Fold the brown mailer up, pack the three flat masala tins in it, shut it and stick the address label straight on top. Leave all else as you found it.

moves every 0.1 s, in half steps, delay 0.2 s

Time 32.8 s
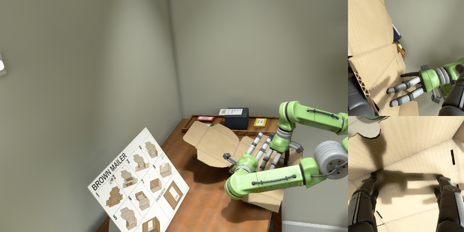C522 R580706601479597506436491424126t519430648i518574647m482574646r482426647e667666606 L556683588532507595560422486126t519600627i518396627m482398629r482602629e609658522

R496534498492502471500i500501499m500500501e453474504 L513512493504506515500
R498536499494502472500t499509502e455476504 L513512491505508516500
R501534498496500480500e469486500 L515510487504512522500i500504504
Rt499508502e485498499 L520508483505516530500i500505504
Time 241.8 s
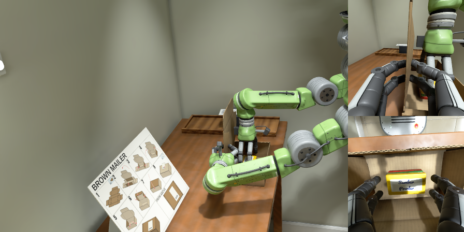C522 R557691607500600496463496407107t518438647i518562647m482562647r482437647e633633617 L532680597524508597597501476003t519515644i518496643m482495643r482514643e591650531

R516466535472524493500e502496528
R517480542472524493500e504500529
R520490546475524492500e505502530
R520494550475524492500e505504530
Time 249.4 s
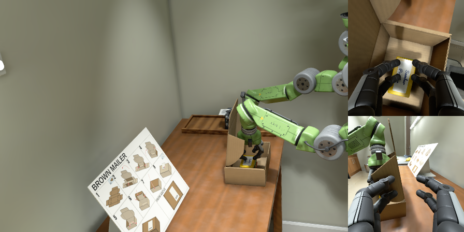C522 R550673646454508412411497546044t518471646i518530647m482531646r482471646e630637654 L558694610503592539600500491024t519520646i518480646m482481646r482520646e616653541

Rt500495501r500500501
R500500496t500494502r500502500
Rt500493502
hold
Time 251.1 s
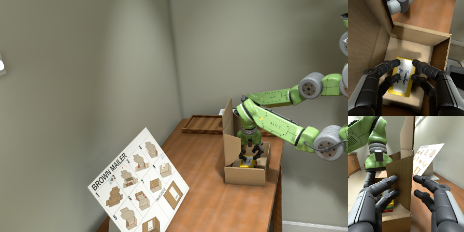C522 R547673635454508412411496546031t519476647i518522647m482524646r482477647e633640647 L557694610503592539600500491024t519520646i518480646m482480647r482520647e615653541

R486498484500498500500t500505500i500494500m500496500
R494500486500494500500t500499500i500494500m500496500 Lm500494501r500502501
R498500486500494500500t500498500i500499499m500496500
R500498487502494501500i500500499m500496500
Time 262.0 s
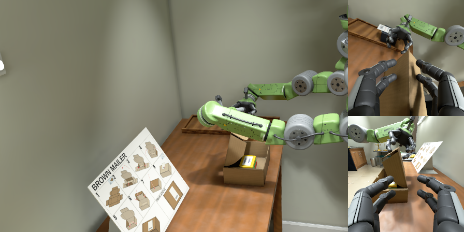C522 R557673658461519410408492539050t518467647i518532647m482533647r482467646e632639659 L550658618543547577590466472041t519528646i518472646m482471647r482531647e596645542

R512490529528504494500 L539524488512500535500
R512492529527504496500 L535526488510500534500r500495500
R515494528527502496500 L535530488510500534500r500495500
R516494526527502496500 L534532490512500535500
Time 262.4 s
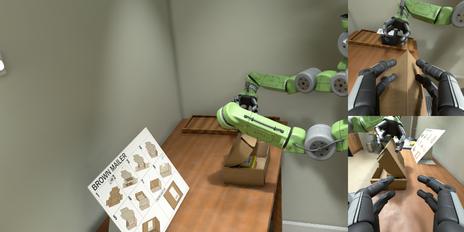C522 R560671665460539417409488539050t518467647i518533647m482533647r482467646e635638658 L559662616530550581595492470041t519528646i518472646m482471647r482529646e611653537

R520498523528504494500 L532534489512500535500
R521500521528504494500 L530536490512500535500m500501500
R521500520527502496500 L527536491512500535500
R523502521527502496500 L525538490511500532500
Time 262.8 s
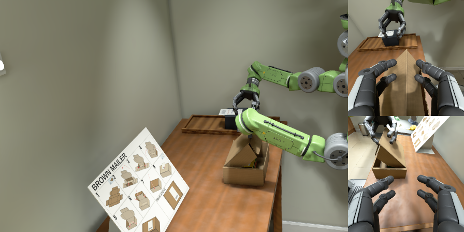C522 R563671672460557428409484538050t518467647i518533647m482533647r482467646e638637656 L565669614516550585594519471041t519528646i518472646m482471647r482528647e625659531

R524504519528504494500 L524540492511500532500
R524506519528504494500 L521542493512500535500m500502499r500497499
R523506516525502495500 L517540493510500534500m500503499
R516504508515500496500 L510526494505500521500
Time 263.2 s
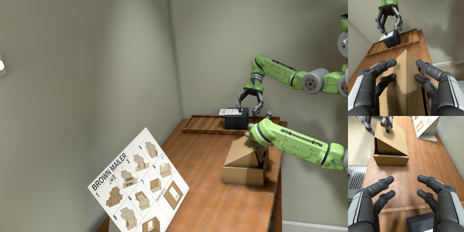C522 R568672677460572443409479537050t518467647i518533647m482533647r482467646e641639652 L571677613505546589586544473041t519528646i518472646m482469647r482527647e638664525

R506502501505500498500 L504518496m500509499r500497500
Lm500513499r500498500
Lm500515498
Lm500517498
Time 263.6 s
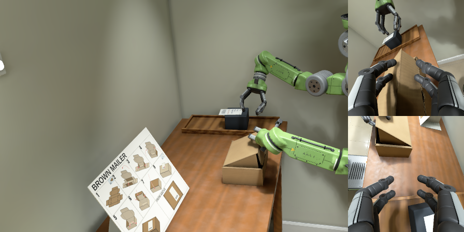C522 R571673679461578450409477535050t518467647i518533647m482533647r482467646e642640651 L572680612499542591579556475041t519528646i518472646m482462647r482527646e642664524

Lm500518498r500498500
R505500503507500499500t500506500i500494500m500494500r500505500 L501510498498500495500t500507500i500493500m500512498r500507500
R514504512517502497500t500511500i500489500m500489500r500511500 L502508496496500487500t500511500i500489500m500508498r500512500
R523508516524504496500t500507498i500490498m500490498r500510498 L504506496496498482500r500513500
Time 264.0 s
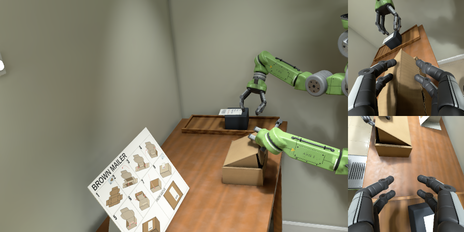C522 R572674679462579452409477535048t518468647i518532647m482532647r482468646e642640651 L572680612499542591579556475043t519530646i518471646m482463647r482529646e642664524

R527508518527504496500t500501500i500499500m500499500r500501500 L506504496495498479500m500508499r500508500
R528506516528502494500t500502500i500498500m500497500r500502500 L507504495494498477500m500508499r500502500
R526506515528502494500t500508499i500489498m500489498r500510498 L508506493490500470500
R526508515528504494500t500519493i500473490m500473490r500526490 L510510494488500465500
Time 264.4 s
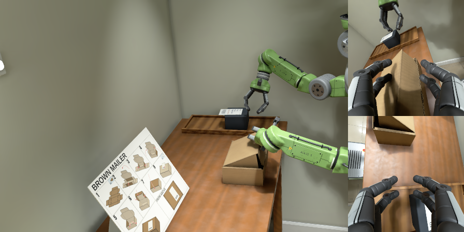C522 R577676684464588469409474532034t518475646i518525646m482525646r482475646e646644646 L573679612504545589586545474062t519539646i518461646m482460647r482540646e640663525

R526510515528504494500t500500501i500500501m500500501r500501501 L512512495488500465500m500513499
R525510517527502496500i500509503m500509503 L513518493488500467500m500516499
R525510517527502496500 L510526494488500470500m500519499
R525510517528504494500r500494502 L510534494488498470500m500523499
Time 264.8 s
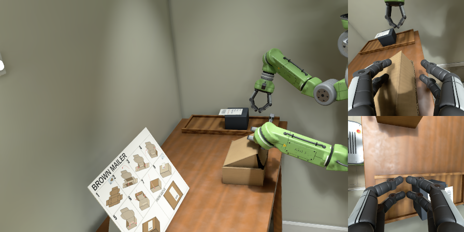C522 R583678688466594489409471529018t518481646i518515645m482515645r482484645e649649641 L574678611514548587592525472062t519539646i518461646m482451646r482540646e635662527

R525510517528504494500 L513540493488498467500m500526499
R518508513522502496500 L511548492487500469500m500530499
Re500518496 L510554494487500473500m500534498e491518504
L510558494487498473500m500537498
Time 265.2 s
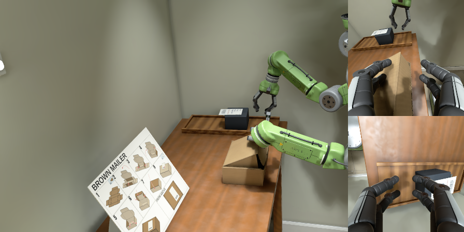C522 R589680693470595508408469525028t518478647i518522646m482522646r482478647e653654636 L575677611519548586594516471062t519539646i518461646m482447645r482540646e632661528

R495500502 L510562494m500540497
L510566494486498470500m500543496
L513570493485498468500m500546495
L513572493483500467500m500549494
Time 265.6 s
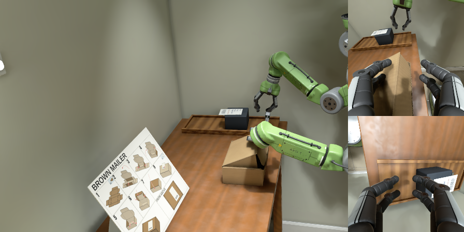C522 R589680693470595509408469524028t518478647i518522646m482522646r482478647e653655636 L575677611519547586594516471062t519539646i518461646m482446645r482540646e632663528

R496502500 L496502500500500500500t499502500i500497500r500502500
hold
Lt500502500i500498500m500536491
Lm500511496
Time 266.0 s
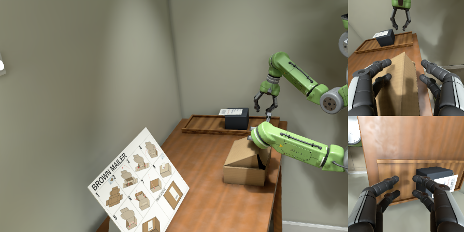C522 R588681693470595508408469525028t518478647i518522646m482522646r482478647e653655636 L574676611516546587593524471064t518540646i518460646m482474645r482540646e633663528

Lm500499500
Lm500490503
Lm500484505
Lm500480505
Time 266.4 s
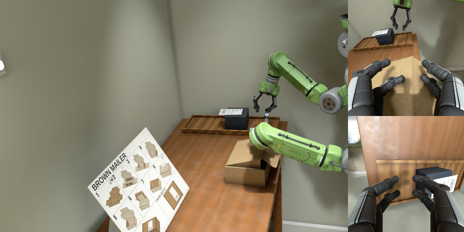C522 R588680693470595508408469525028t518478647i518522646m482522646r482478647e653655636 L574677611518546587594516471067t519541646i518459646m482488641r482542646e632663528

Lm500480504
Lm500483502
Re502490496 Lt500499500i500501500m500493501e501486498
R483496480496500498500 L506500496499502502500i500502500m500503500r500498500
